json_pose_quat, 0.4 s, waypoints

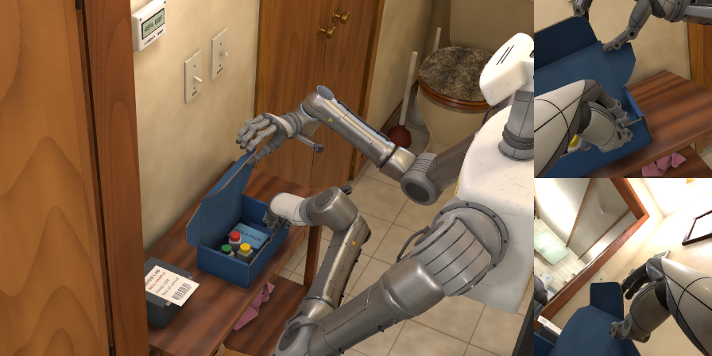R 652 -119 218, 26 90 -35, -2 37 93, 49, tips 13 18 134, 25 84 135, 7 84 135, -12 84 131. L 542 -95 69, 21 -26 -94, -98 0 -22, 0, tips 17 -41 134, 24 -56 135, 6 -55 136, -11 -55 132. Base. Camera -70 1306 1426, 33 -71 -62, -88 -46 5
{"right": {"position": [0.652, -0.119, 0.218], "rotation": [0.117, 0.065, 0.820, 0.557], "gripper": 0.049, "thumb": [0.013, 0.018, 0.134], "index": [0.025, 0.084, 0.135], "middle": [0.007, 0.084, 0.135], "ring": [-0.012, 0.084, 0.131]}, "left": {"position": [0.542, -0.095, 0.069], "rotation": [0.014, 0.687, -0.706, 0.170], "gripper": 0.000, "thumb": [0.017, -0.041, 0.134], "index": [0.024, -0.056, 0.135], "middle": [0.006, -0.055, 0.136], "ring": [-0.011, -0.055, 0.132]}, "base": [0.000, 0.000, 0.000]}

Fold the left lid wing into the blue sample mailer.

{"right": {"position": [0.652, -0.130, 0.223], "rotation": [0.107, 0.085, 0.819, 0.557], "gripper": 0.044, "thumb": [0.013, 0.021, 0.134], "index": [0.025, 0.082, 0.135], "middle": [0.006, 0.083, 0.135], "ring": [-0.012, 0.082, 0.131]}, "left": {"position": [0.542, -0.095, 0.075], "rotation": [0.014, 0.688, -0.706, 0.170], "middle": [0.007, -0.055, 0.136]}}
